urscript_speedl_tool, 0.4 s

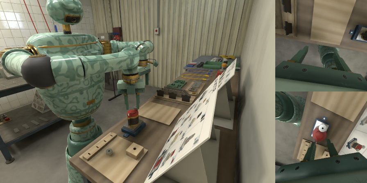R -38 295 547, 0 100 0, 100 0 2, 36. L 18 284 793, 0 100 0, -60 0 -80, 84. Base. Camera 433, -2 38 93, 100 5 0

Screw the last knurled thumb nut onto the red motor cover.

speedl(in_tool([-0.124, -0.050, 0.013, -0.01, 0.00, -1.65]), a=5) # right
rq_move(171) # right
speedl(in_tool([0.000, 0.000, 0.000, 0.00, 0.00, 0.00]), a=5) # left
rq_move(60) # left
set_base([0.000, 0.000, 0.000])
